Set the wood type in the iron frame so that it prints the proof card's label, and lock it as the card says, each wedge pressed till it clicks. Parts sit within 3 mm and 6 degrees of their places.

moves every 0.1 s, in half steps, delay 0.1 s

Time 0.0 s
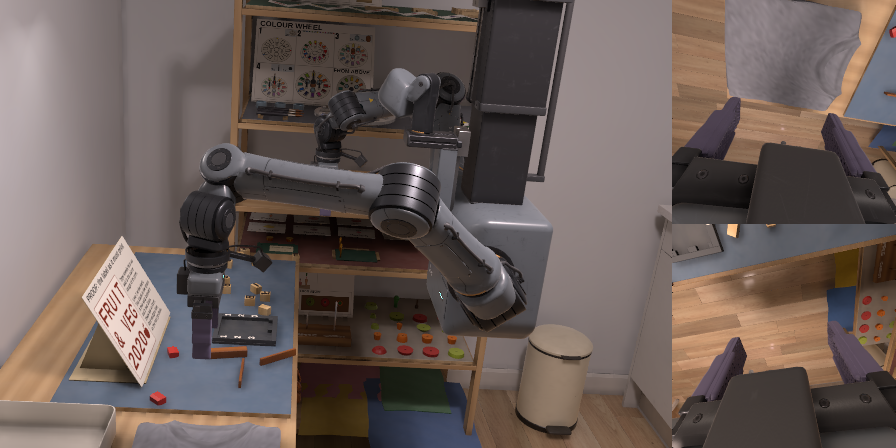C519 R505654725500600500497500600094e578575744 L456648526500600500497500600094e531580520

hold
R500498500 L500498500
R500490500e500490500 L500490500e500490500
R500480500e500480500 L500480500e500480500
R500472500e500470500 L500470500e500470500
R500464500e500464500 L500464500e500464500
R500454500e501458497 L500456500e499458503
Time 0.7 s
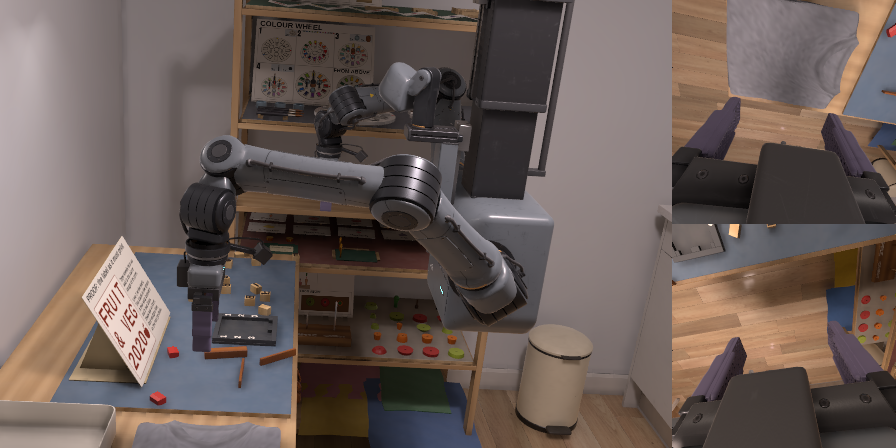C519 R505650725500600500497500600094e578571744 L456645526500600500497500600094e531576520

R500450500e501456497 L500452500e500456504
R500454500e501456497 L500452500e499458503
R500460500e500460500 L500458500e498460501
R500462500e500460500 L500462500e500460500
R500460500e500460500 L500462500e500460500
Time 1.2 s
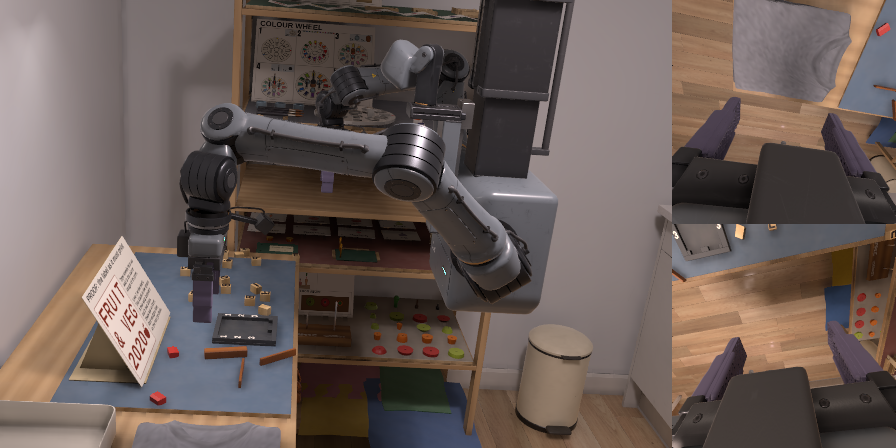C519 R505638725500600500497500600094e578559744 L456632526500600500497500600094e531564521

R500458500e500460500 L500458500e500460500
R500460500e498460501 L500460500e500460500
R500460500e500460500 L500460500e500460500
R500462500e500460500 L500462500e500460500
R500460500e500460500 L500460500e500460500
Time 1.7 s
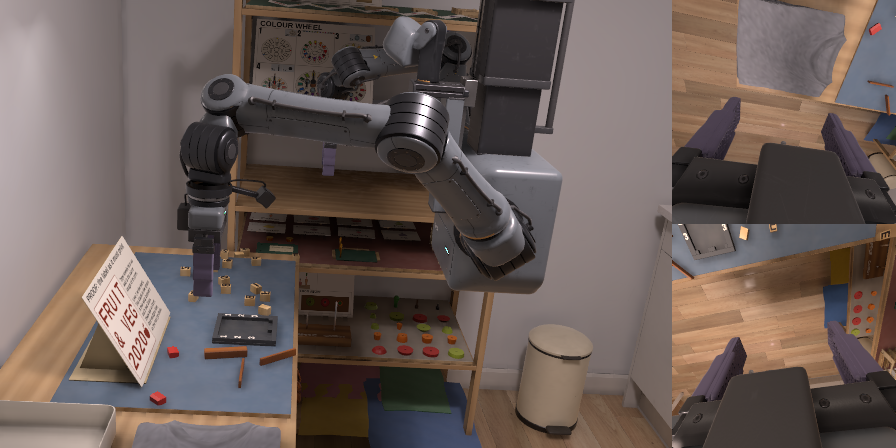C519 R505625725500600500497500600094e578548744 L456620526500600500497500600094e531553521

R500462500e498460501 L500462500e500460500
R500460500e500460500 L500460500e500460500
R500462500e500460500 L500462500e500462500
R500460500e500462500 L500462500e500462500
R500460500e500462500 L500460500e500462500
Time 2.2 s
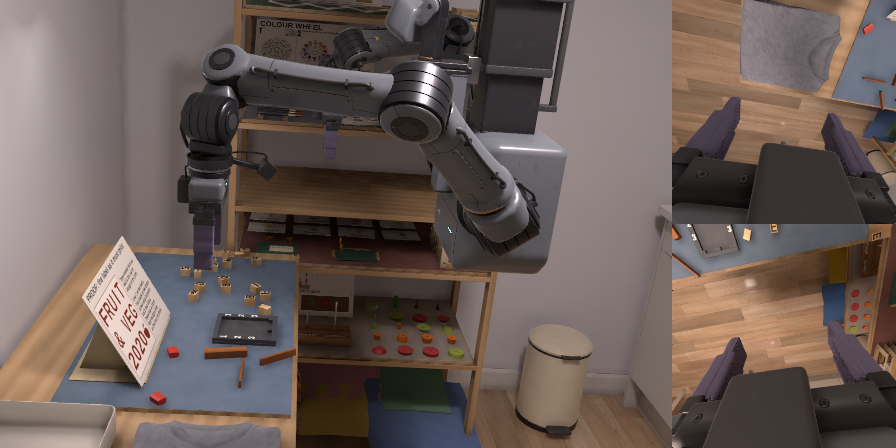C519 R505614725500600500497500600094e578537744 L456609526500600500497500600094e531542521

R500462500e500462500 L500460500e500460500
R500464500e498462501 L500464500e500462500
R500462500e500462500 L500462500e500462500
R500462500e500462500 L500462500e500462500
R500464500e500462500 L500464500e499462498
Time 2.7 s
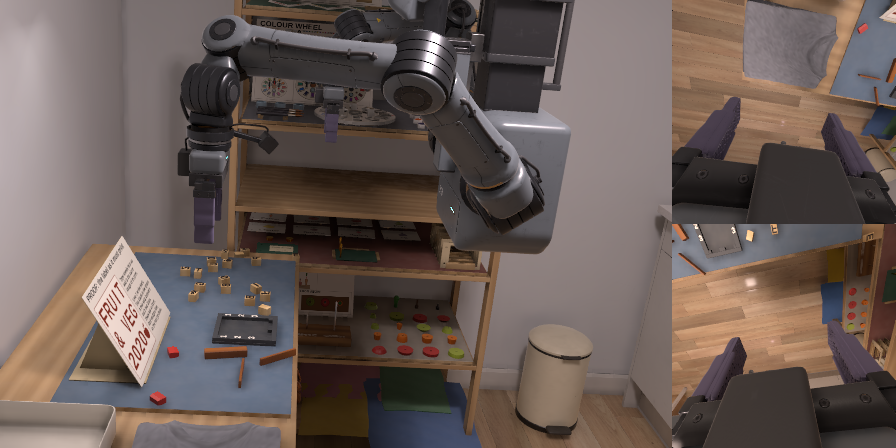C519 R505604725500600500497500600094e578526744 L456598526500600500497500600094e531531521

R500464500e498462501 L500464500e499462498
R500466500e499462503 L500466500e499462498
R500472500e498466505 L500472500e499466494
R500482500e498478505 L500482500e500478496
hold
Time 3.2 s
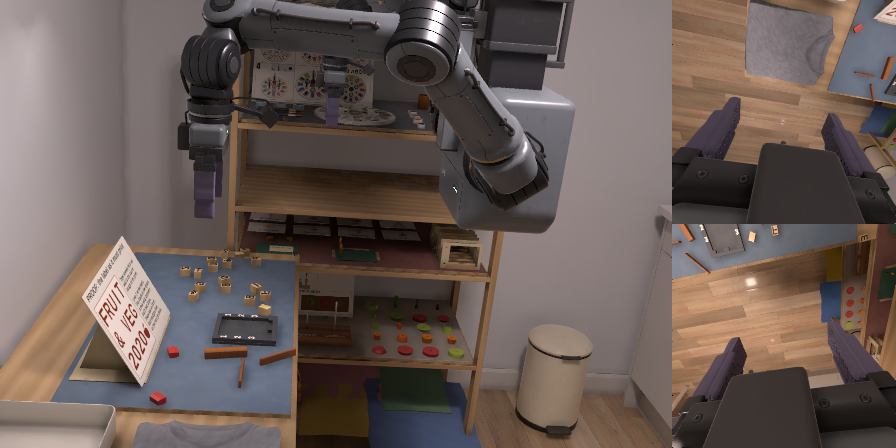C519 R505595725500600500497500600094e578516744 L456589526500600500497500600094e531521520

hold
hold
L500500500
L499504503500502500500
L498512505500506500500
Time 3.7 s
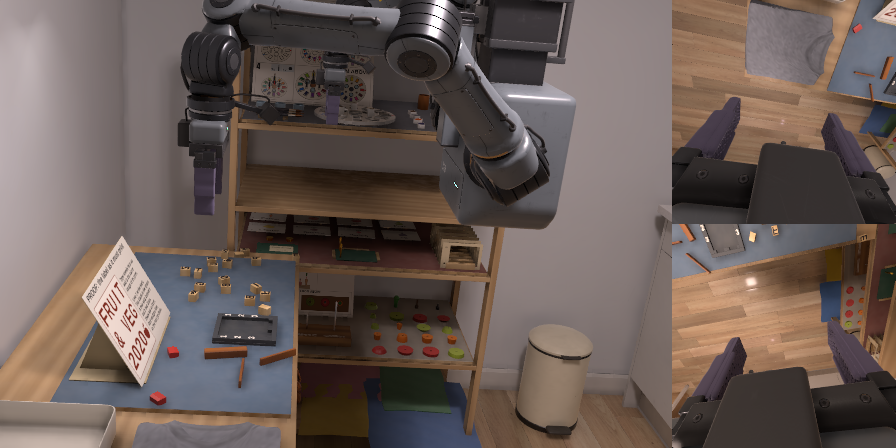C519 R505593725500600500497500600094e578515745 L456588526500600500497500600094e531520520

L497518508501510497500
L496526511501514497500
L493534514501516497500
L494540516503518497500e484524490
L493544519504522498500e483528486
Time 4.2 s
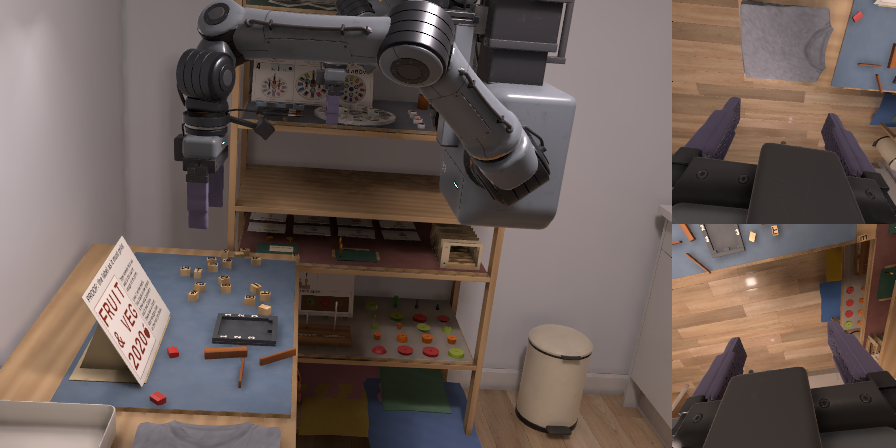C519 R505593725500600500497500600094e578515744 L455596529502600501510499600094e528522520

L494552520504524498500e483528488
L496560526504528498500e482530490
L498564529505530498500e480536489
L498568534508532499500e479540488
L499574538508534499500e479544488
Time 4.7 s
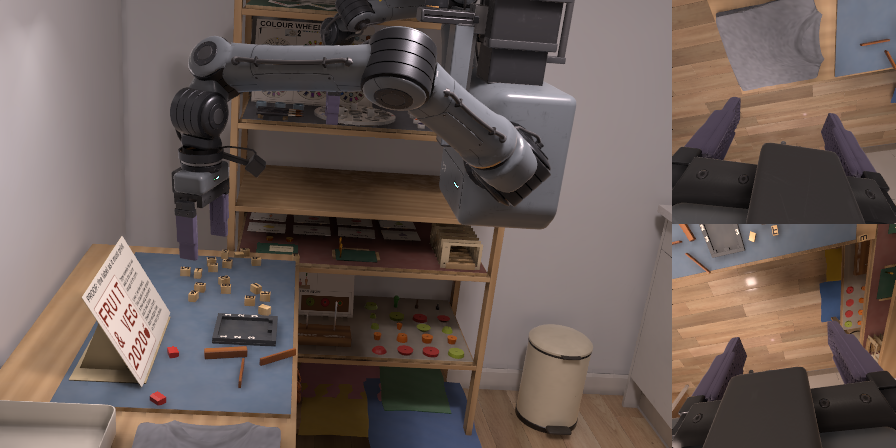C519 R505593725500600500497500600094e578515745 L453612536505600504535494594094e523531516

L503576540509536500500e480548485
L505578544512538501500e482550484
L508580547512538503500e484554483
L512582552514538502500e485558482
L516582554515538504500e487564482
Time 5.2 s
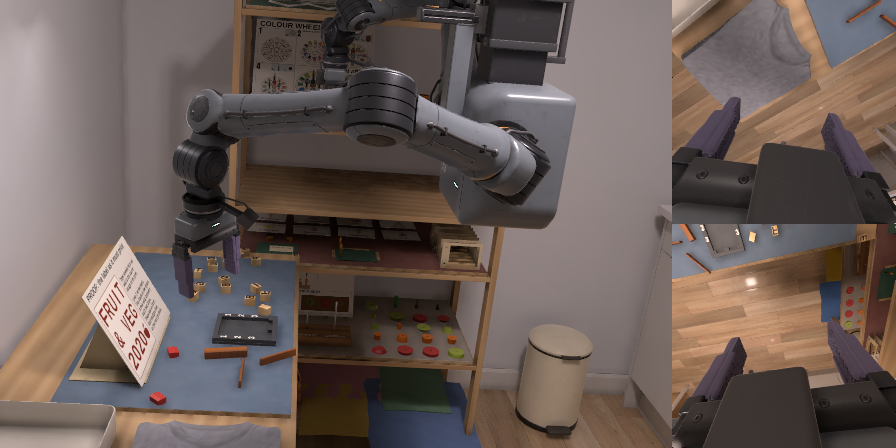C519 R505593725500600500497500600094e578515745 L455634548507599512566486574094e517544513

L517580558517540508500e492564482
L520578559519538509500e494566483
L523574560520538511500e498570481
L526570563521536512500e504572479
L528566562522534514500e508568479
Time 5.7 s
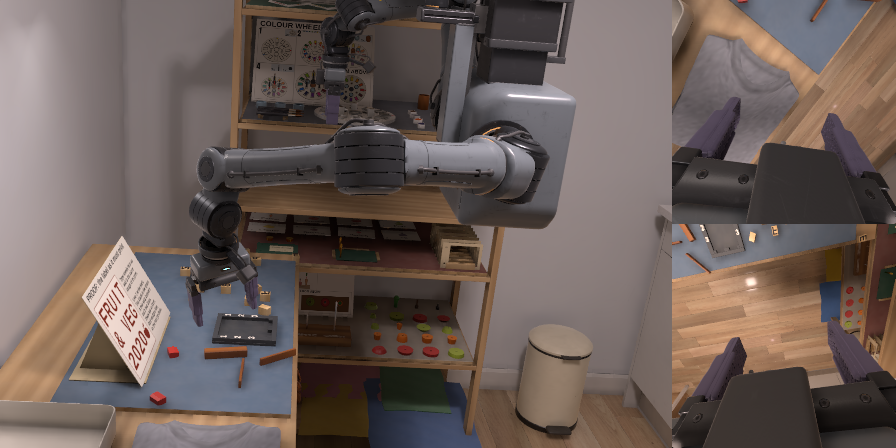C519 R505593725500600500497500600094e578515744 L460653563507597524587482545094e515562508

L529562559522532519500e515570476
L528556558522530521500e518570477
L529548555521528521500e525572478
L528542551520524524500e530572478
L527538545518520525500e536568477
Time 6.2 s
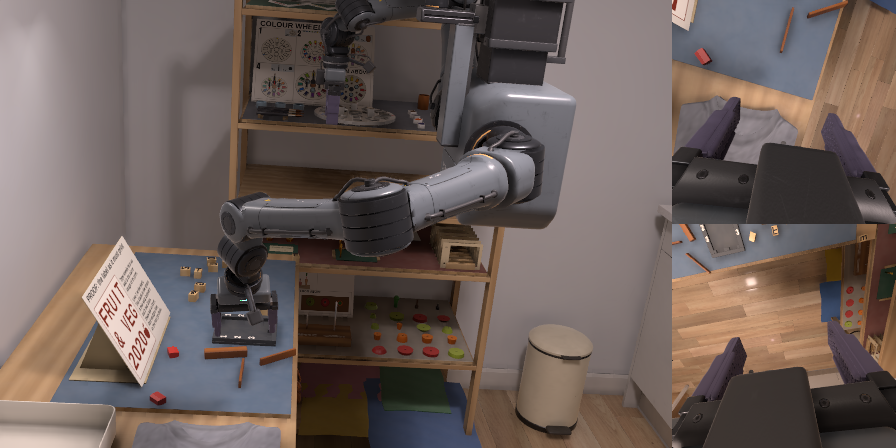C519 R505593725500600500497500600094e578515745 L468671581500590543599495511094e519582503

L526530539517518528500e540564477
L522524534515516528500e545560478
L518522525512512527500e546558481
L511518519511506528500e549554482
L504516514508500527500e550550484
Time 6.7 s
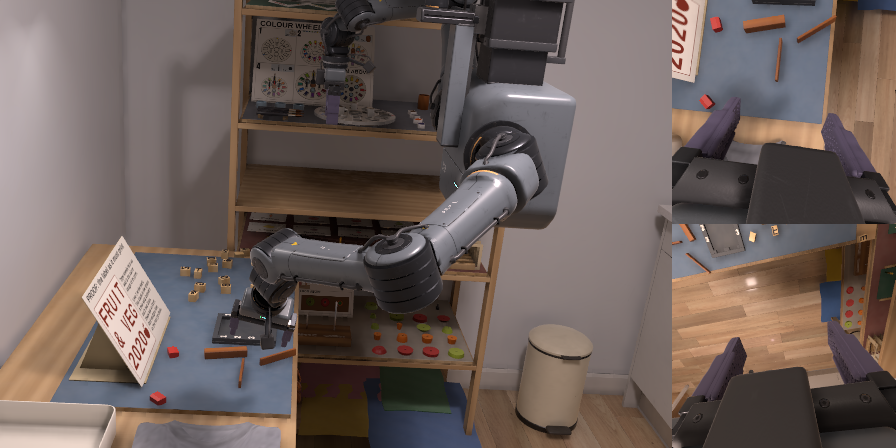C519 R505593725500600500497500600094e578515744 L474679590485581556598521497094e530600497

L495514504504494524500e548548489
L484514498504486523500e548546494
L476516491504478518500e548548498
L470518483502472514500e546548504
L467522471502464510500e545548506
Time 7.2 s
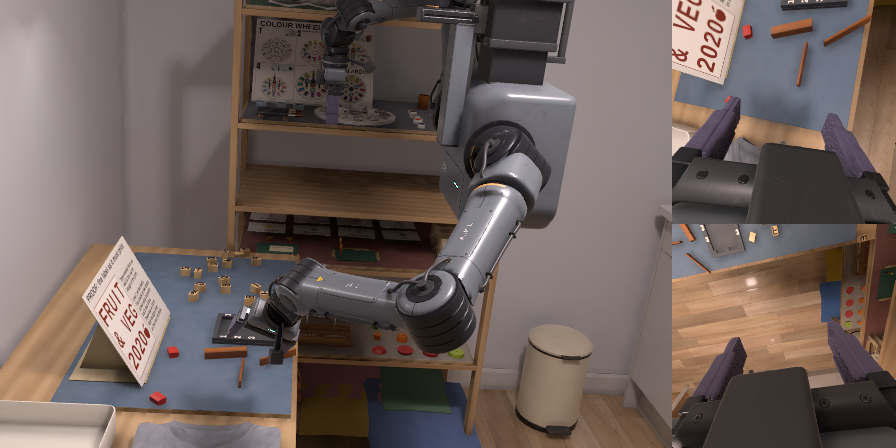C519 R505593725500600500497500600094e578515745 L470683590461574555591540510094e543613495

L467528460501460506500e547548507
L472534447499456503500e551548510
L479538435498454501500e553542511
L489544422497454497500e557538509
L500548412496454495500e560536510
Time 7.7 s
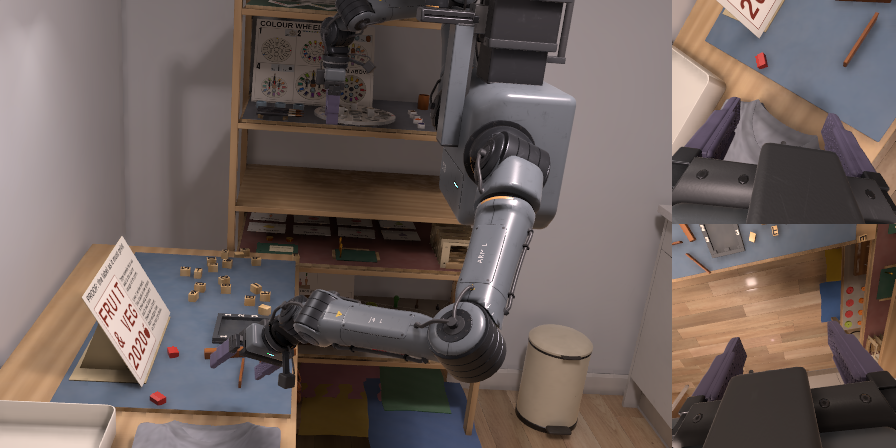C519 R505593725500600500497500600094e578515745 L463692575440573534579544544094e556626497

L513550408495452494500e562532511
L526550407494452492500e563530513
L536548416495450489500e564532520
L549546429499448487500e563536528
L561542455504446485500e566540538
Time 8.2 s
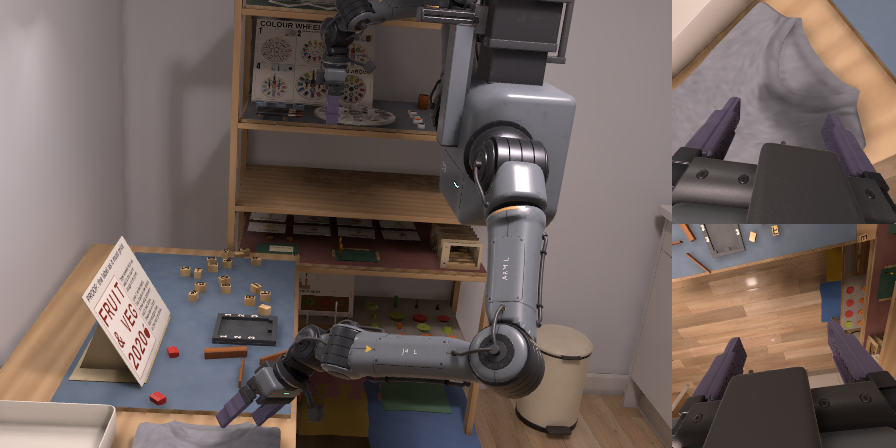C519 R505593725500600500497500600094e578515745 L468704552438578506558541571094e573635501

L571534483512442483500e568544553
L575524510519440483500e565546565
L570514530521444484500e558542570
L564506539522450486500e549536570
L558498540520454486500e544530568
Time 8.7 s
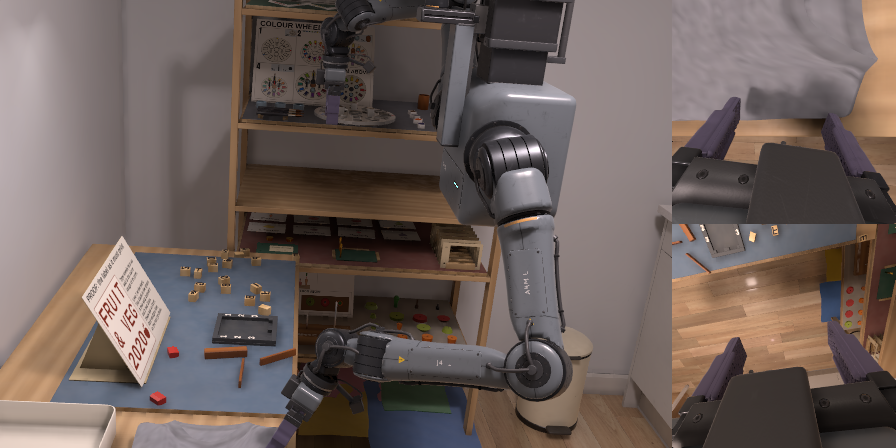C519 R505593725500600500497500600094e578515745 L489713550456589486513521597094e592646516

L556496536519456485500e540524565
L557496534519458485500
L555494530517462484500
L554494526515464484500
L550494523513466485500
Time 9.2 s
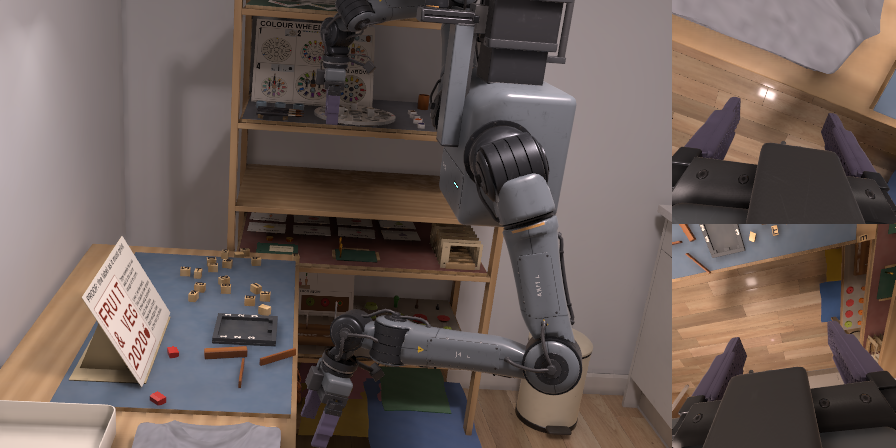C519 R505593725500600500497500600094e578515745 L504712559473596489479505598094e604652534

L548494520511468486500
L545492517511470486500
L544494515510472484500
L539494513509476487500
L534494511506480489500
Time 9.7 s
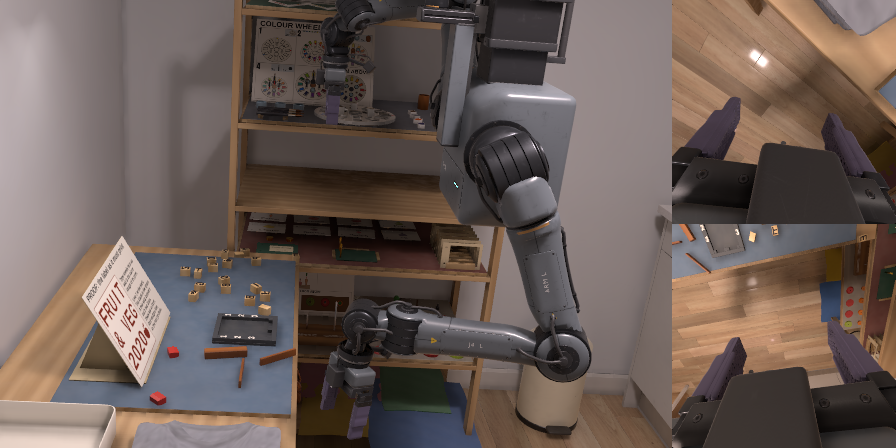C519 R505593725500600500497500600094e578515745 L518710565490599495448499586094e612653547

L531494510506482489500e514498527
L526496508505486491500e514498531
L520498506504488494500e511498524
L514496502502492495500e506498513
L508496503503494497500e503498507
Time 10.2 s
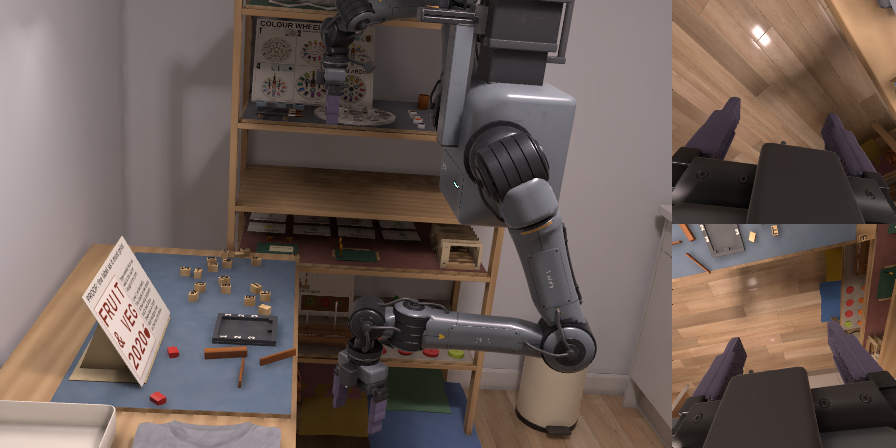C519 R505593725500600500497500600094e578515745 L525708567499600499436500577094e616652555

L503500503
hold
hold
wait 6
R496502502
R491508500499498503500
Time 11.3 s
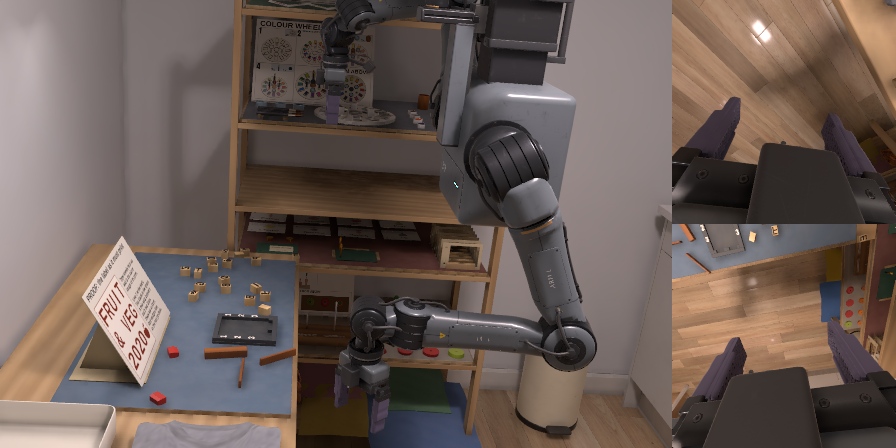C519 R505593725500600500497500600094e578515745 L526708567500600500435500576094e616652556

R486514498496496506500
R481520497494494507500
R474524496495492509500
R467528495494490511500
R461534491491490515500e489544534
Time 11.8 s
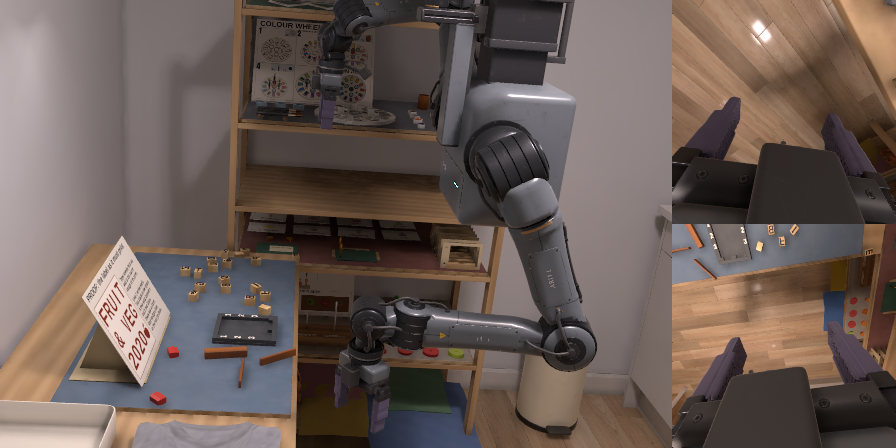C519 R501597724496600497494503600094e576519748 L526708567500600500435500576094e616652556

R455540487490490518500e486556542
R451542485489490520500e487558539
R447544480487490524500e489562538
R445546475485492524500e487572539
R440546470486494526500e484580538
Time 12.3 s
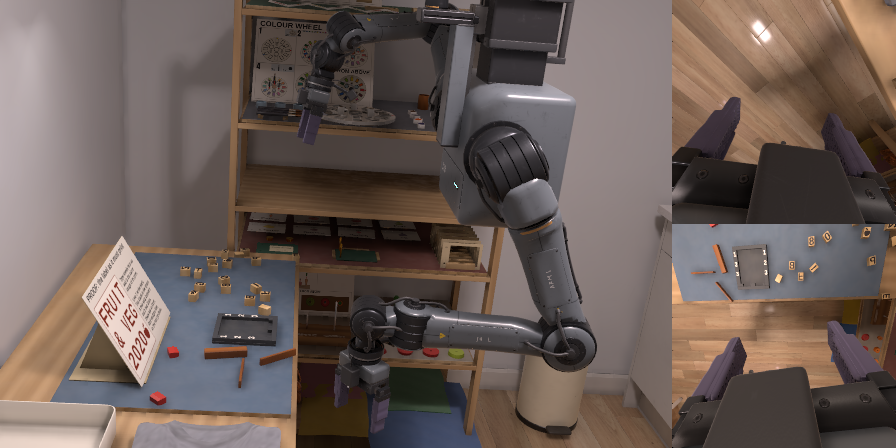C519 R487609721479597485482511598094e572533758 L526708567500600500435500576094e616652556

R437544467485498529500e485588535
R438542464481500531500e487594530
R437538463481504531500e487600525
R436536461479508531500
R439534462479514531500
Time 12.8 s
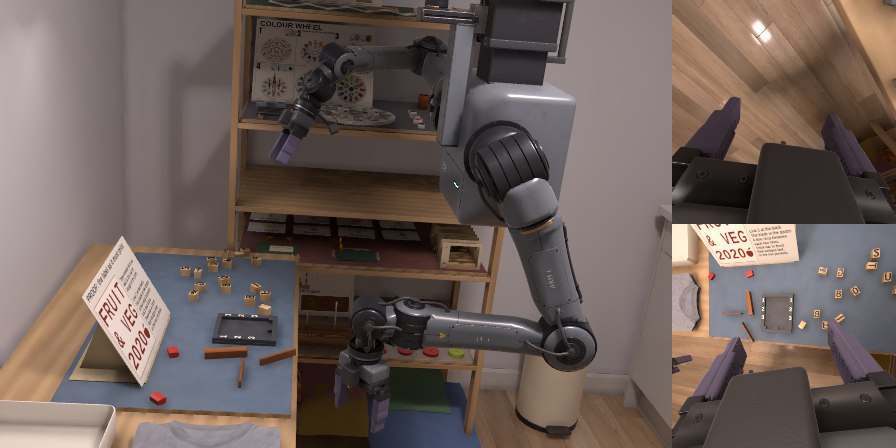C519 R470621711455584470476521595094e568557767 L526708567500600500435500576094e616652556

R442530465478518530500e496614506 Le498500501
R445528470479522527500e500622500
R449528475478526525500e499620487
R455528479479530521500e503614481
R463530486479534516500e506612473
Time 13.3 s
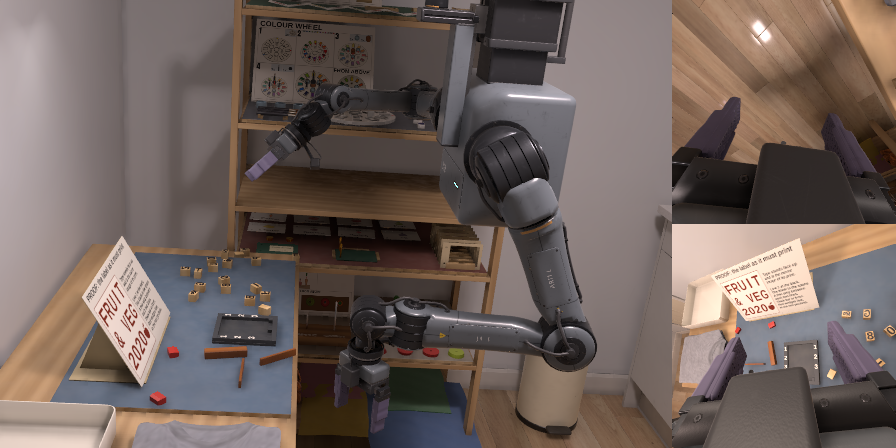C519 R455629703429562466486535593094e567588767 L526708567500600500435500576094e616652556

R472532491478536514500e513608466
R480538496480536509500e517604459
R488540499480538505500e516598453
R495544502480538500500e518592448
R505554511484538494500e521584444
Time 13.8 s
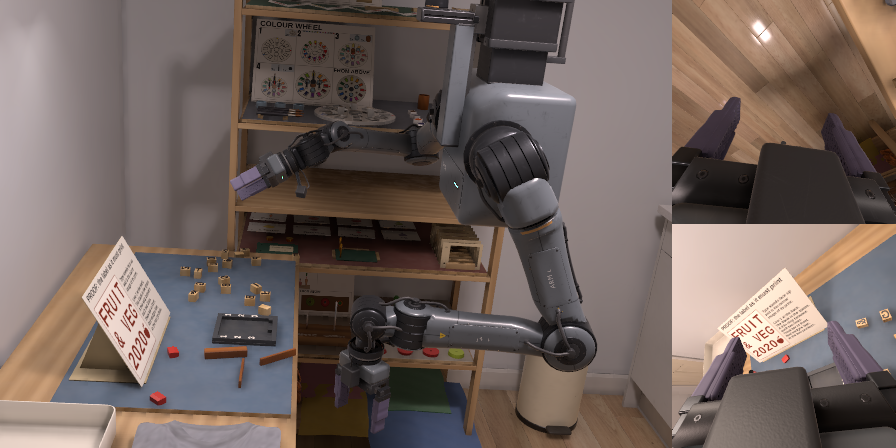C519 R448638700415549479509550586094e570617757 L526708567500600500435500576094e616652556

R512566521489538490500e524576441
R519576527491536484500e528568441
R527578525494532481500e528560441
R533576520493530479500e527552444
R537572514493526479500e526544446
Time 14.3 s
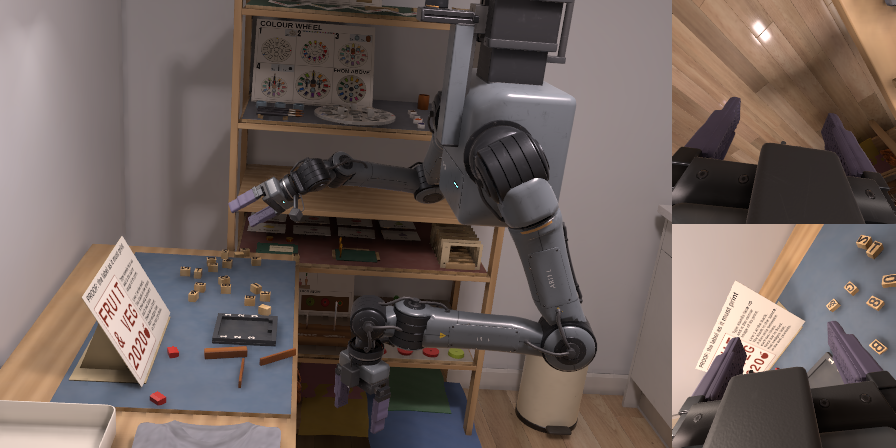C519 R452658706419558505545557569094e577637742 L526708567500600500435500576094e616652556

R539568509495522480500e523538450
R539562504495520480500e521532455
R538554501495518480500e519526460
R533542500495514485500e516518467
R528536498496510486500e514514474
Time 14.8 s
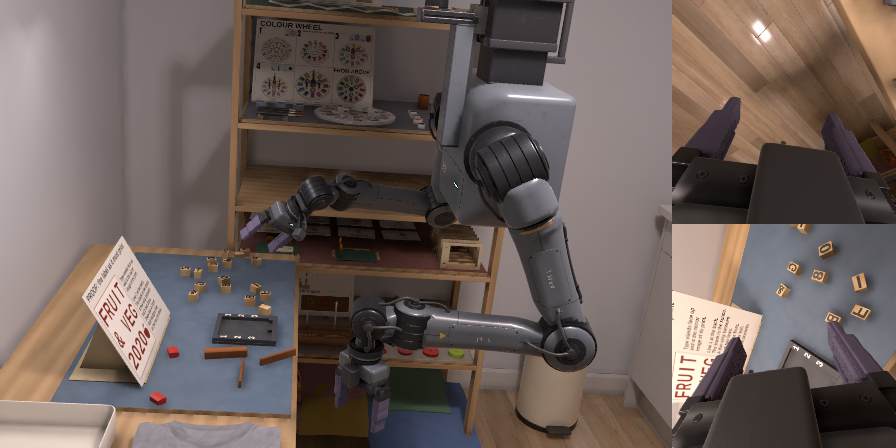C519 R462676708434573517568550553094e583647728 L526708567500600500435500576094e616652556

R522528499498508490500e510510478
R513516499499506494500
R508508499
hold
hold
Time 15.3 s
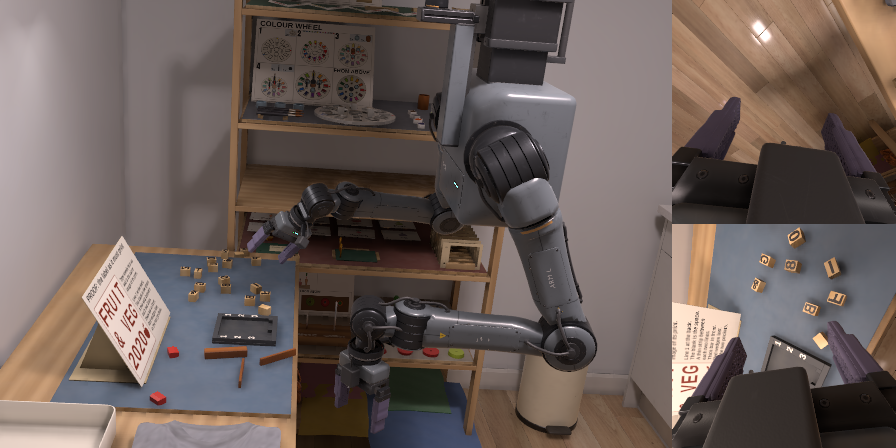C519 R468682708441578520576545548094e586649724 L526708567500600500435500576094e616652556

hold
R500502500499500498500
R507510497498504495500
R523524487493510490500
R543540478490518483500
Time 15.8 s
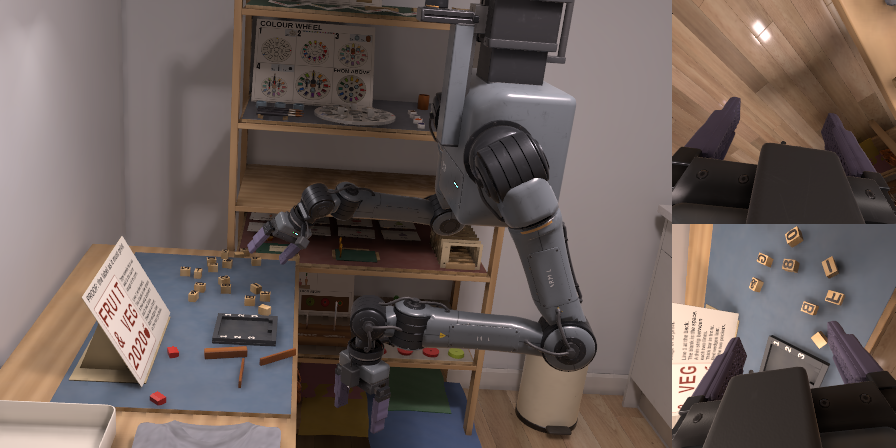C519 R468683707443580520577544546094e586650722 L526708567500600500435500576094e616652556

R561556466486522473500
R574564451481524467500
R587564434478526462500
R593554423477524458500e522518407
R587542421477520460500e519512415
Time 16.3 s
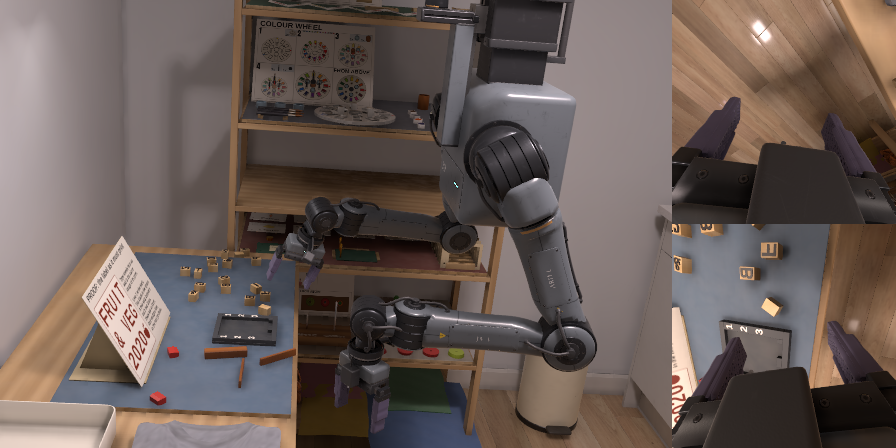C519 R486698696470594515594526523094e591657703 L526708567500600500435500576094e616652556

R576532426480516465500e514506428
R559520441483512472500e510502445
R536508462488506483500
R515502484495502494500
hold
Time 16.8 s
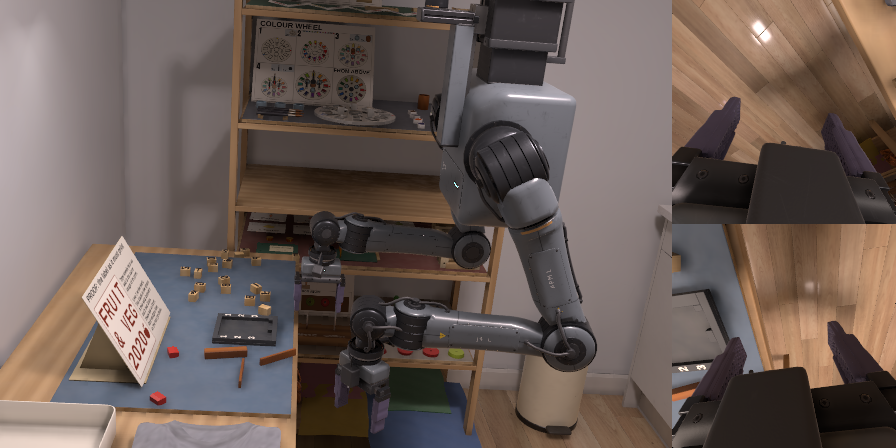C519 R504705678499600500600501508094e595658685 L526708567500600500435500576094e616652556

hold
hold
hold
R500500500 B504496499
B511488498
B520478496
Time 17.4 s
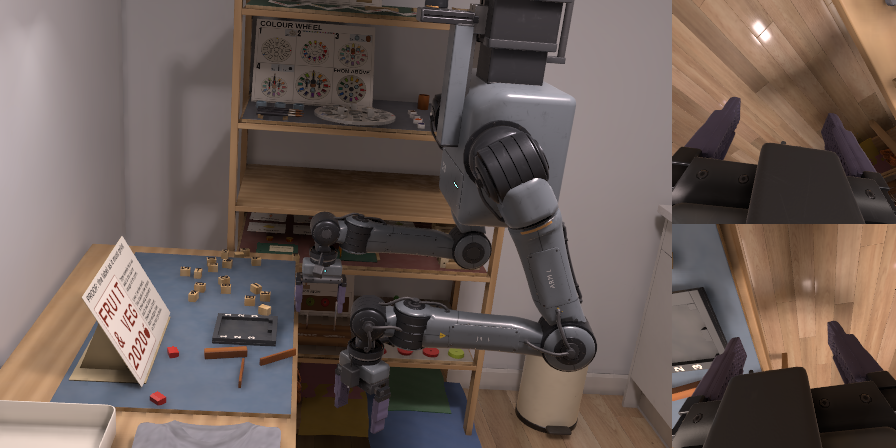C519 R505706678500600500600500507094e595658685 L526708567500600500435500576094e616652556

B528470494
B534463493
B538458492
B540455491
B541455491
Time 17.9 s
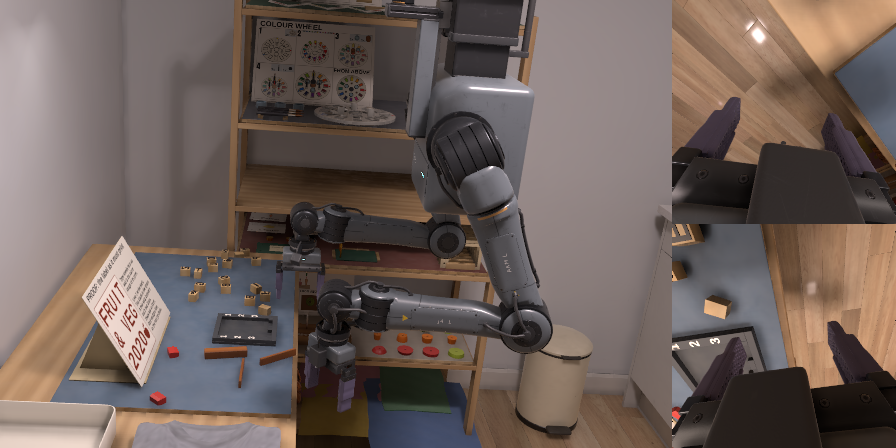C519 R490706697499600500600501505094e580658702 L508708586500600500437500578094e598652573

R500500500499500498500 B539457492
B535461493
B529467494
B522476495
B514485497
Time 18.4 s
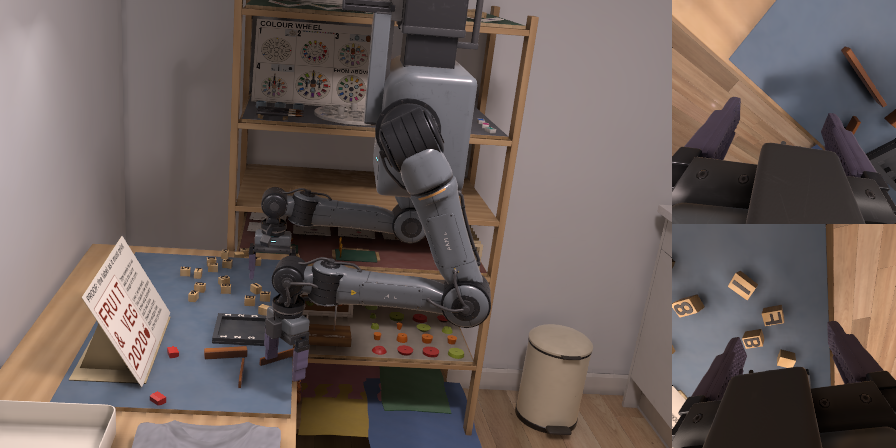C519 R470705723500600500600500502094e561658724 L486708611500600500439500579094e575652595

B506494499
hold
hold
hold
hold
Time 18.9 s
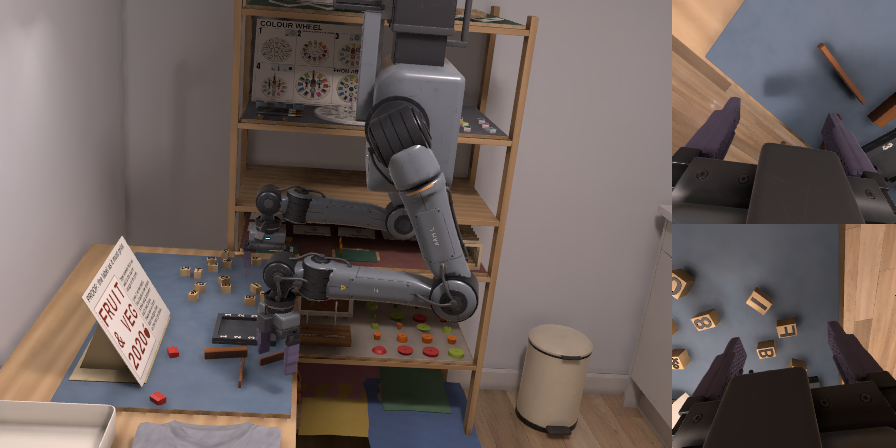C519 R468706727500600499600500501094e558658728 L483708615500600500440500580094e572652599

hold
hold
R499500498500500500460 L501500497500500500460
R498500496500500500460 L500500496500500500460
R498500496500500500460 L501500497500500500460
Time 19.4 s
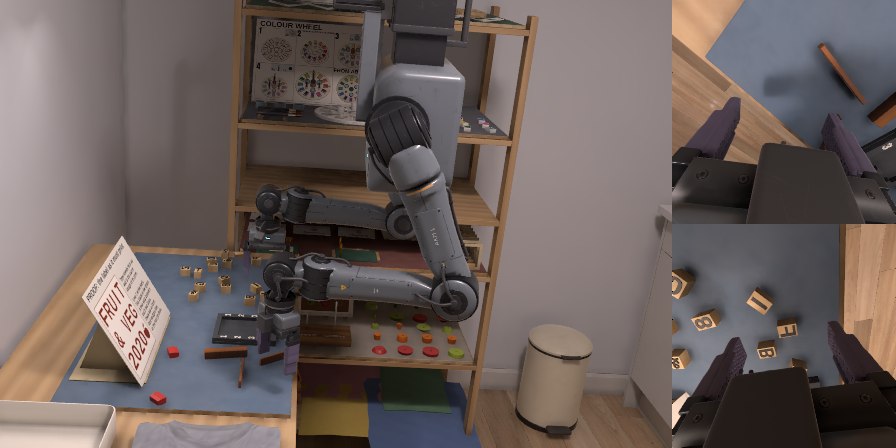C519 R468706727500600500600500501094e558658728 L482708615500600500440500580094e572652599

R499500498500500500460
R500500500500500500468
L500500500500500500460
L500500500500500500460
L500500500500500500469
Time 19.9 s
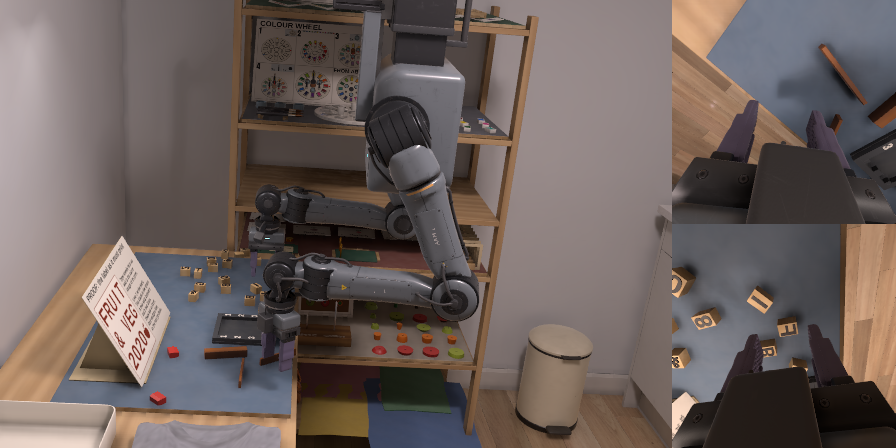C519 R467706727500600500600500501046e558658729 L483708615500600500440500580054e572652599

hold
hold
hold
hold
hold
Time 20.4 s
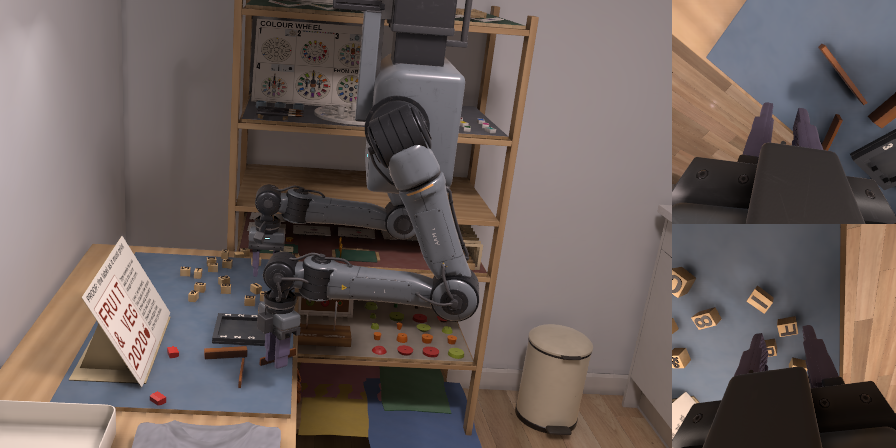C519 R467706727500600500600500501042e558658729 L483708615500600500440500580026e572652599

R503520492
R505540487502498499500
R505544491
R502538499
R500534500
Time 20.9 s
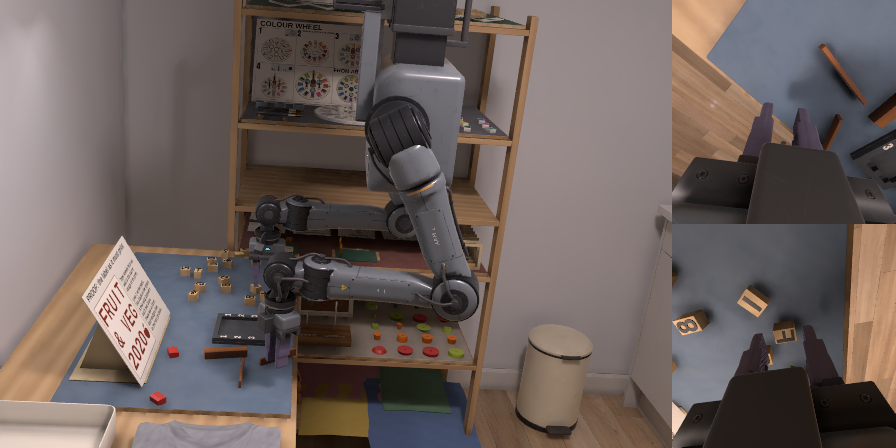C519 R468713725501600501600499502042e558658730 L483708615500600500440500580026e572652599

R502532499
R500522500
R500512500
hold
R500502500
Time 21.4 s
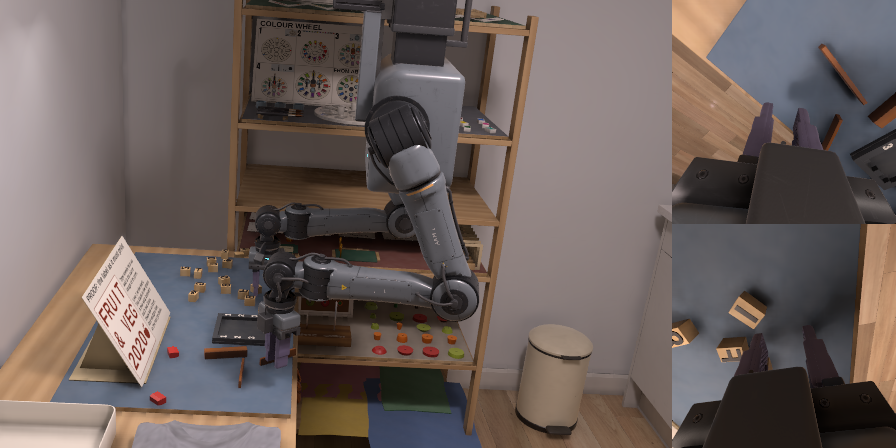C519 R468720725500600500600500502042e558658730 L483708615500600500440500580026e572652599

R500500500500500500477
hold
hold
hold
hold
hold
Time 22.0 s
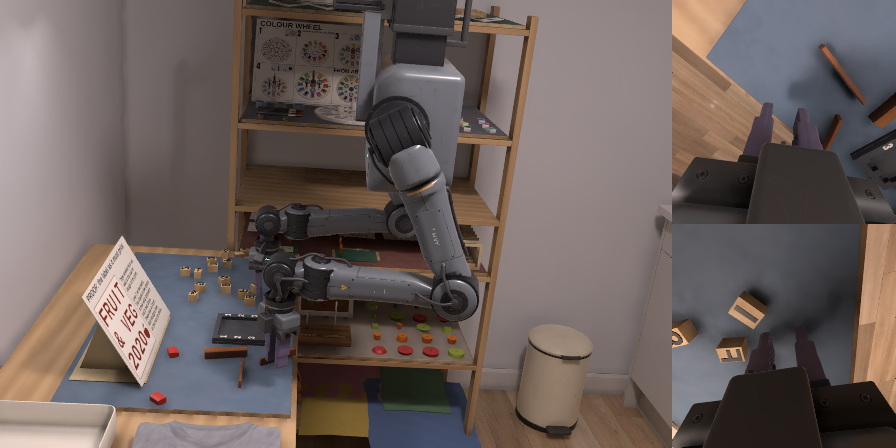C519 R468720725500600500600500502020e558658730 L483708615500600500440500580026e572652599

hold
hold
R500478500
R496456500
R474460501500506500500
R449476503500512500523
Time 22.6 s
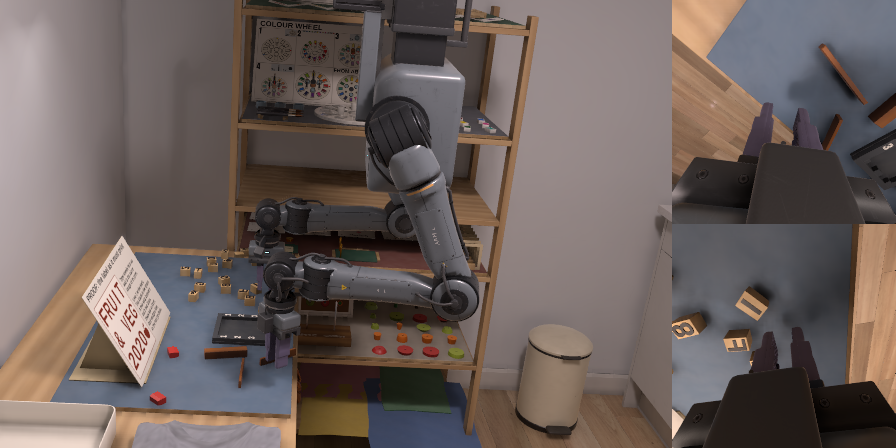C519 R467714725500600500600500502019e558658730 L483708615500600500440500580026e572652599

R432486504500514500500
R432492504500514500500
R457496502500510500500
L500500500
hold
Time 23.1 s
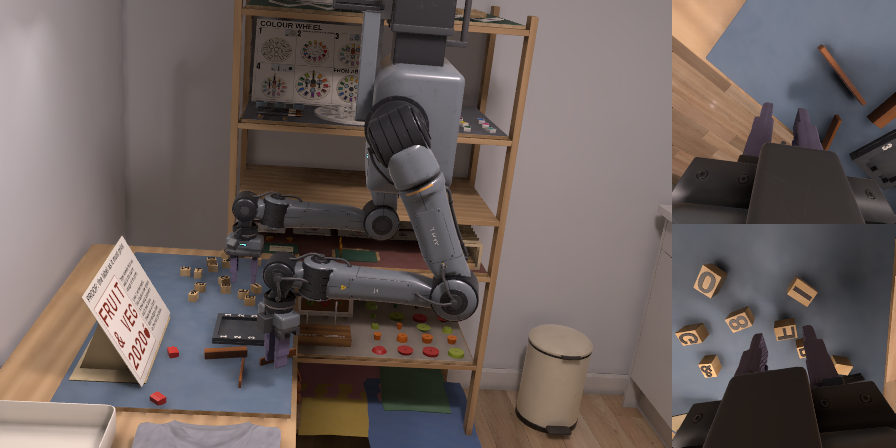C519 R453711726501600500600500491042e543660730 L482708615500600500440500580026e572652599

hold
hold
hold
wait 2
R500516500
R500532500
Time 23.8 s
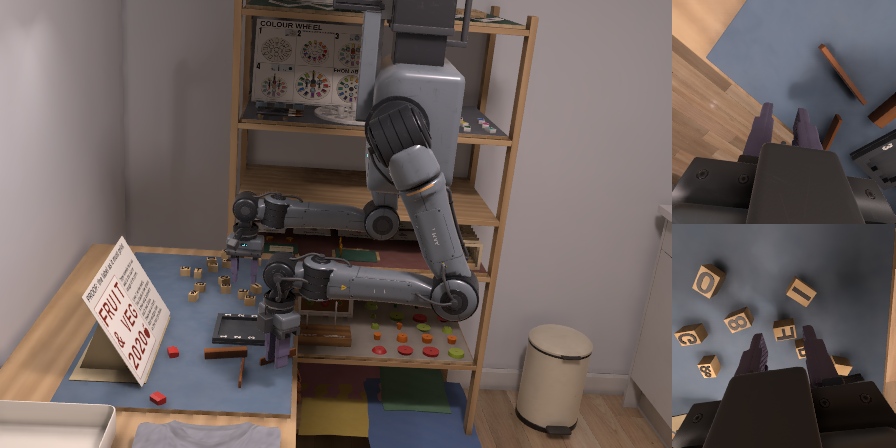C519 R453711726500600500600500491042e543660730 L482708615500600500440500580026e572652599

R500536500
R500532500
R500522500
R500512500
hold
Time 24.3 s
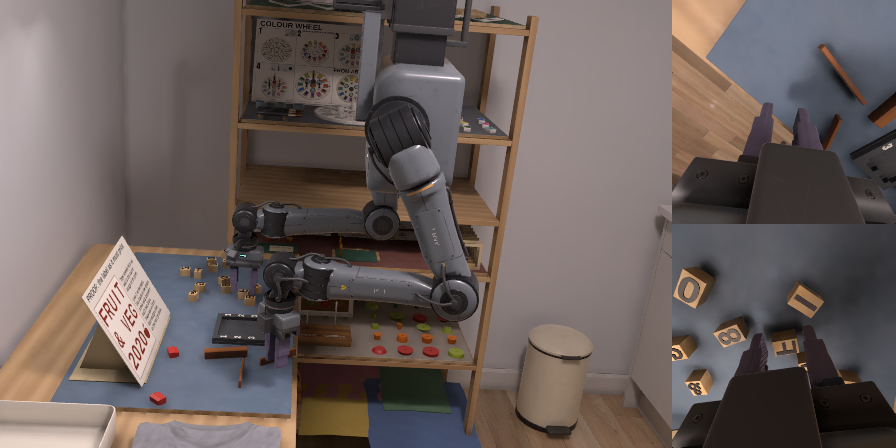C519 R453719726501600500600500491042e543660730 L482708615500600500440500580026e572652599

hold
R500500500499500503477
hold
R500500500500500500500
hold
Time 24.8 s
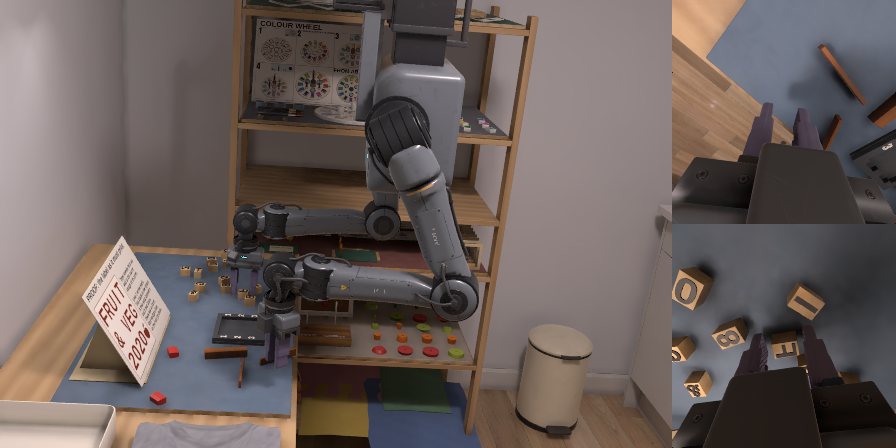C519 R453720726499600500600501491042e544660729 L482708615500600500440500580026e572652599

hold
hold
hold
R500500500500500500490
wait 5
Re495500509
hold
